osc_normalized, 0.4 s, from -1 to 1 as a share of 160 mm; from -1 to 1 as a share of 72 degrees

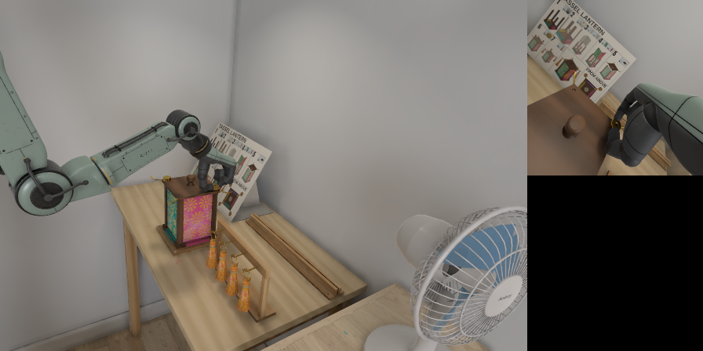R 595 221 192, 4 2 -100, 92 38 4, 8, tips 22 37 128, 24 74 131, 8 54 76, -14 52 68. Base. Camera 340 -715 660, 37 84 -39, 93 -36 10

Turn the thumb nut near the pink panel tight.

[-0.010, -0.007, 0.003, 0.004, 0.000, -0.388, 1.00, 0.000, 0.000, 0.000, 0.000, 0.000, 0.000, 0.000, 0.000, 0.000, 0.000, 0.000, 0.000, 0.000, 0.000, 0.000]
